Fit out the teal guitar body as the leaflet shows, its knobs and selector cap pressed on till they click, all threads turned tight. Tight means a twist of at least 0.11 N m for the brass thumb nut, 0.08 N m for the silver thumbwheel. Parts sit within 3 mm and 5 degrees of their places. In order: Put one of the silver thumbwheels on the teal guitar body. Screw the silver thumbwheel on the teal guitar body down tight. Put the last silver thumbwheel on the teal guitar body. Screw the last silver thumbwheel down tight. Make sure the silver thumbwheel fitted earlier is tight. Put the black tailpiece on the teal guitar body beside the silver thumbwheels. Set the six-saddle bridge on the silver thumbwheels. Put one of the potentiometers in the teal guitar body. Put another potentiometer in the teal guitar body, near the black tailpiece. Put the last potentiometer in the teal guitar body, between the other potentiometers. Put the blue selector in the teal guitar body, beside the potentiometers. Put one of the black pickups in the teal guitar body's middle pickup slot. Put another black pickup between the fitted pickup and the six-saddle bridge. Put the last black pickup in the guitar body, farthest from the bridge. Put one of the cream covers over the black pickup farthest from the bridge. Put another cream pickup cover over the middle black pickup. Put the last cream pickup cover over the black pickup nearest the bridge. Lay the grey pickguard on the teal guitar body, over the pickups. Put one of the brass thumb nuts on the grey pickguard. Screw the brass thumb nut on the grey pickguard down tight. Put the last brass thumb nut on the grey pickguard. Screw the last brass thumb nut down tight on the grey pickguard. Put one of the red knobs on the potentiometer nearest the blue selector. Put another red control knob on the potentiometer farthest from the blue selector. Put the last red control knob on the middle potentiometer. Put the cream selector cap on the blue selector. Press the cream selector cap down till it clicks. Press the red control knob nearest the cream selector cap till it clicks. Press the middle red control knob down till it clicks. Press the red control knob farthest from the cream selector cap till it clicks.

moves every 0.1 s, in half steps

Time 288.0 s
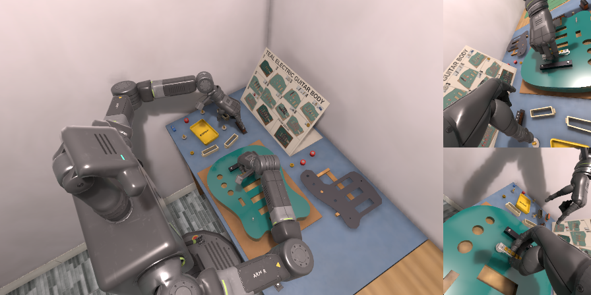C556 R505748379501600500447501585010t516533624i524558625m506557625r490543556l478542551e531696284 L491732433500600500407500537069t515511623i515398625m506457574r490460566l479461559e394679429

hold
Rt499509498m500494497 L494496506500508500500t500494502i500502501
Rt500504499i500498499m500498499 L485496519500518500500t500487502i500508501
Rt500499500i500501500m500501500 L477494534500526500500t500483502i500512501
Ri500502500 L472496545500532500500t500487500i500512500
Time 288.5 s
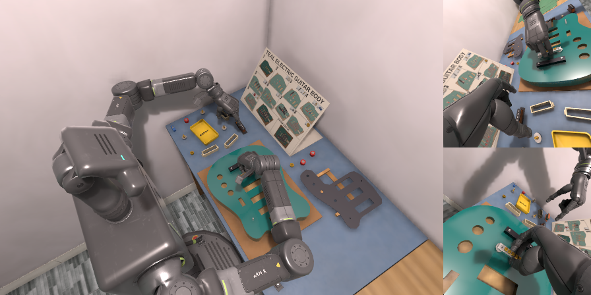C556 R505748379501600500447501585011t515532624i524558625m506558626r490543556l478542551e531696284 L488732438500600500412500548054t515500625i515405626m506457574r490460566l479461559e395679429

R499496498t500499500i500502500m500502500 L470504550500536500500t500491499i500510499
R499494498t500498500i500503500m500502500 L469514548500534500500t500491500i500510500
R499492498t500496500i500505500m500505500 L474532538502526499500t500487500i500512500
R499488496t500495500i500506500m500508500r500500503l500499501 L483548524503518501500t500488500i500513500
R498482494t500497500r500498506l501498505 L489556512501510502500t500491500i500512500
